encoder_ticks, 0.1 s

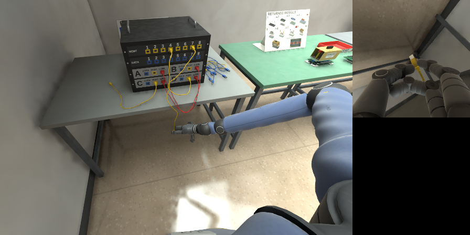R joints 71 52 -120 102 9 -15 21, 794 -186 572, 60 54 -59, -28 84 47, 0, tips 0 -3 170, 15 22 176, -15 -25 119. Torso joints 599. Base. Head -14 46. Camera 134 -26 1415, 67 -16 -73, -24 -97 0
2854,2641,685,3207,2149,1882,2288,0,0,-3,170,15,22,176,-15,-25,119,599,0,0,2048,1892,2574

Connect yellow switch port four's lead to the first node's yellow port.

2854,2641,685,3207,2149,1882,2288,0,0,14,160,15,0,167,-15,-25,119,599,0,0,2048,1893,2573
